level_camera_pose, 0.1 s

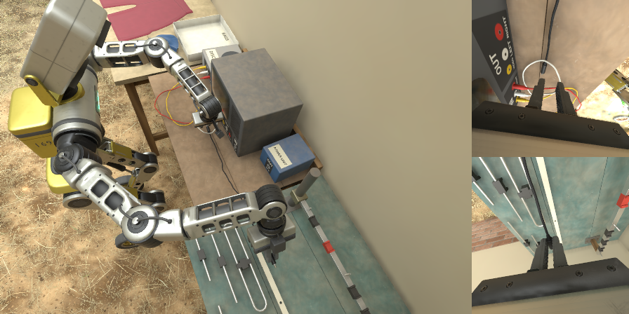R 150 718 116, 16 90 -40, 93 0 37, 10. L -65 854 651, -14 92 36, -94 0 -35, 22. Base. Camera 1732, 6 86 50, 100 -7 0
R537680279516590460593500537010 L484714413486592536406500465022 B500500500

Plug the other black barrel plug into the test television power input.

R537680279516590460593500537000 L484714413486592536407500464022
